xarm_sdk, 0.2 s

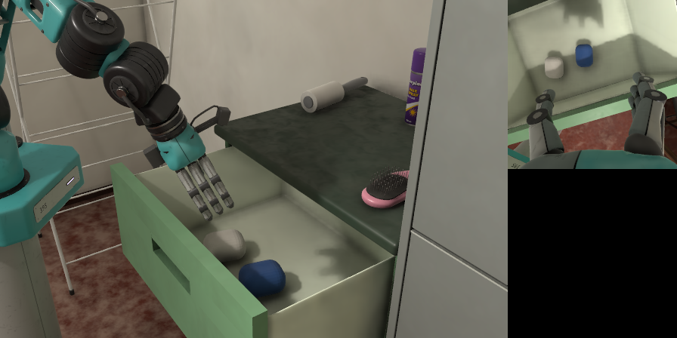R 540 -127 1019, 35 21 -91, 51 -86 0, 106, tips 0 -61 122, 19 60 123, 0 60 123, -19 60 123. Camera 777 -881 1477, -18 86 -47, 98 20 -1
arm.set_servo_cartesian([539.6, -126.9, 1019.1, -180.0, -24.2, 30.5])
arm.set_gripper_position(849)
arm.move_thumb(0.0, -61.1, 121.7)
arm.move_index(19.3, 59.7, 123.2)
arm.move_middle(0.0, 59.6, 123.0)
arm.move_ring(-19.3, 59.8, 123.2)

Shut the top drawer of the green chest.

arm.set_servo_cartesian([502.9, -164.8, 1018.2, -179.4, -26.3, 32.3])
arm.set_gripper_position(850)
arm.move_thumb(0.0, -61.8, 121.7)
arm.move_index(19.3, 60.3, 122.7)
arm.move_middle(0.0, 59.7, 122.9)
arm.move_ring(-19.3, 60.4, 122.6)
